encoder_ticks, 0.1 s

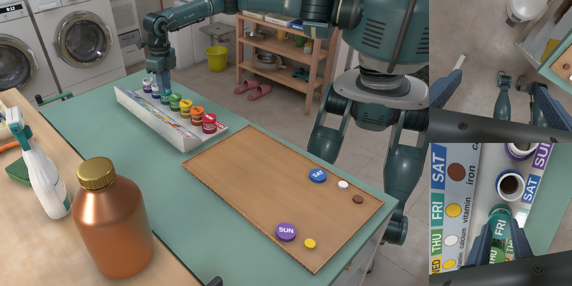R joints 106 107 -107 87 -95 88 -113, 259 -647 68, 0 -2 -100, -100 -7 0, 27. L joints 115 51 -98 101 -72 98 -130, 444 246 234, 0 -1 -100, 0 -100 1, 110. Torso joints 334. Base. Camera 1047 -30 596, -69 -38 -62, -45 89 -5
3251,3263,833,3041,964,3047,764,27,3356,2630,929,3200,1223,3162,572,110,334,0,0,2048

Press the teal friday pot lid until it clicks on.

3255,3257,793,3026,972,3016,757,27,3358,2618,930,3190,1226,3167,575,110,331,0,0,2048
